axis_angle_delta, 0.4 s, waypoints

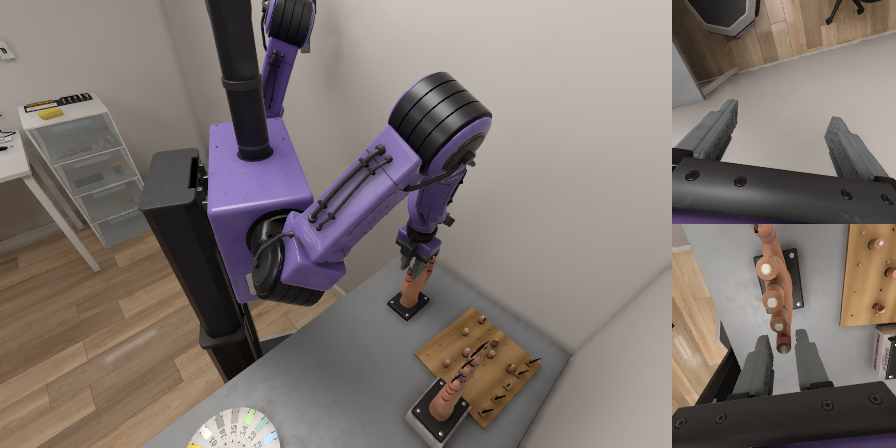R 389 -112 192, 0 0 -100, 42 -91 0, 26. L 250 500 598, 0 0 -100, 0 100 0, 94. Base. Camera 45 -566 816, 22 72 -66, 96 -28 1

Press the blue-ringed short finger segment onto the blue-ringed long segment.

right position: 0.6 -0.7 3.2; rotation: -0.31 -0.15 0.94 0.1
left position: 0.0 0.0 0.0
base: 0.0 0.0 0.0
